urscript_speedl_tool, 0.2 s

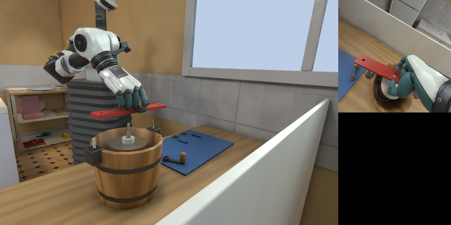R -94 128 524, 15 97 21, 78 2 -62, 18, tips 17 24 107, 17 68 108, 6 45 63, -10 43 56, -22 42 51. Base. Camera 366, 1 23 97, 100 -4 0

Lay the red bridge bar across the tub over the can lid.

speedl(in_tool([-0.096, 0.012, 0.034, 0.02, 0.07, -0.06]), a=5)
rq_move(249)
set_thumb([0.000, 0.000, 0.000])
set_index([0.000, 0.000, 0.000])
set_middle([0.000, 0.000, 0.000])
set_ring([0.000, 0.000, 0.000])
set_little([0.000, 0.000, 0.000])
set_base([0.000, 0.000, 0.00])
